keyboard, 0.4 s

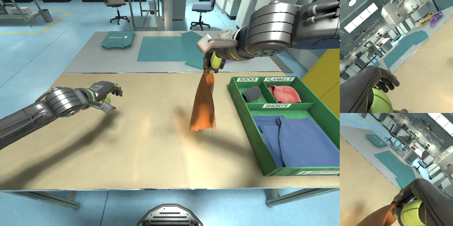R 124 268 395, -4 98 19, -19 -20 96, 0, tips 16 48 121, 20 58 126, 4 54 124, -13 50 122, -27 53 109. L -225 421 419, 8 94 33, -24 33 -91, 50, tips 15 -15 125, 21 -79 125, 4 -80 126, -13 -80 121, -27 -82 109. Base. Head 0 50. Camera 1439, 0 77 64, 100 0 0

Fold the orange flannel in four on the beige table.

R> a4 L> a4 f1 B 0 1 0.0
